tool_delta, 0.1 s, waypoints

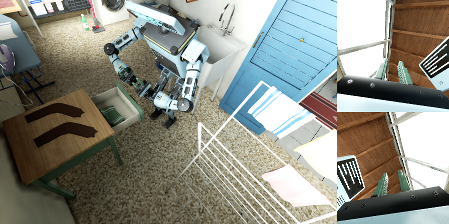R -246 795 912, -20 -87 -44, -59 47 -65, 28. L -136 794 808, -42 -87 -25, 59 -47 65, 29. Base. Camera 1806, 8 81 59, 100 -10 0

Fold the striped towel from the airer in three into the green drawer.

R500500500 L500500500501501499500 B527496627
